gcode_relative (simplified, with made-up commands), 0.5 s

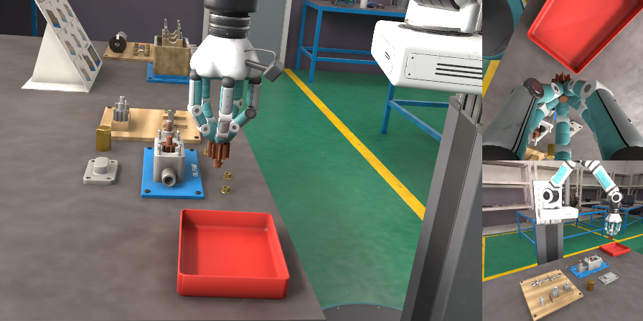R 437 364 172, 0 0 -100, 100 -8 0, 6, tips 0 -11 146, 11 -4 146, 7 9 146, -6 9 146, -10 -3 146. Camera 346 1198 441, 6 -94 -35, -99 -10 9

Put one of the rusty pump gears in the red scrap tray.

G91 G1 X-63.1 Y103.6 Z-30.7 A0.0 B0.0 C0.0 S0.0
